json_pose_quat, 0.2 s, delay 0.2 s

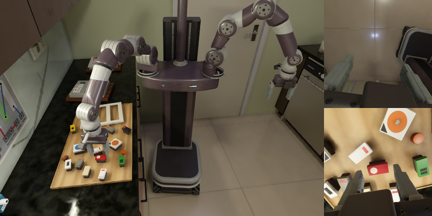R 546 -354 70, 0 0 -100, -4 100 0, 59. L 180 526 137, 0 0 -100, 0 -100 0, 94. Base. Camera 1131 -27 770, -79 -6 -61, -6 100 -2
{"right": {"position": [0.546, -0.354, 0.070], "rotation": [0.002, 0.022, -1.000, 0.002], "gripper": 0.059}, "left": {"position": [0.180, 0.526, 0.137], "rotation": [0.001, 1.000, 0.000, -0.001], "gripper": 0.094}, "base": [0.000, 0.000, 0.000]}

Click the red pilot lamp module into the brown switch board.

{"right": {"position": [0.546, -0.355, 0.046]}, "left": {"position": [0.181, 0.526, 0.137], "rotation": [0.001, 1.000, 0.000, 0.000]}}
